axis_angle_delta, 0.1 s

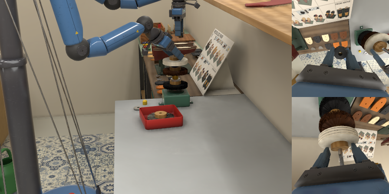R 601 -85 236, 69 17 -71, -24 97 0, 68. L 680 77 308, 0 0 -100, -54 -84 0, 38. Base. Camera -56 -1913 682, 25 91 -32, 96 -28 -4

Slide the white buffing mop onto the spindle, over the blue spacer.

right position: -0.2 0.0 0.1
left position: 0.0 0.0 0.0; gripper: 2.8
base: 0.0 0.0 0.0
